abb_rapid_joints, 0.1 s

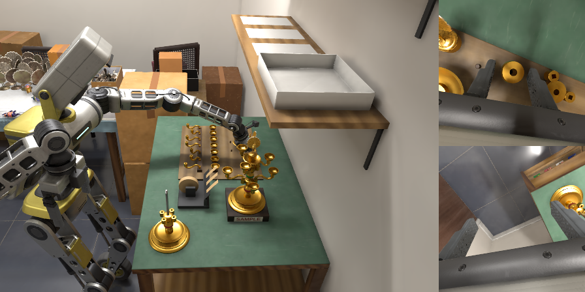R joints 155 73 -114 118 -54 115 -131, 280 -319 348, 0 0 -100, 0 100 0, 110. L joints 85 34 -114 35 -86 45 32, 673 445 34, 45 21 -87, 42 -91 0, 48. Torso joints 428. Base. Camera 735 -818 966, -14 80 -58, 98 21 5
T_ROB_R: MoveAbsJ [155.2,73.2,-113.8,118.1,-54.4,115.4,-130.8], vmax, fine, tool0;
T_ROB_R: g_MoveTo 110.0;
T_ROB_L: MoveAbsJ [84.7,34.0,-114.1,34.7,-86.1,44.6,32.3], vmax, fine, tool0;
T_ROB_L: g_MoveTo 48.4;
Set_torso [428.4];
Set_base [0.0,0.0,0.0];

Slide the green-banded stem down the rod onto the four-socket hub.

T_ROB_L: MoveAbsJ [85.0,34.3,-114.3,35.5,-86.4,44.6,33.0], vmax, fine, tool0;
T_ROB_L: g_MoveTo 8.4;
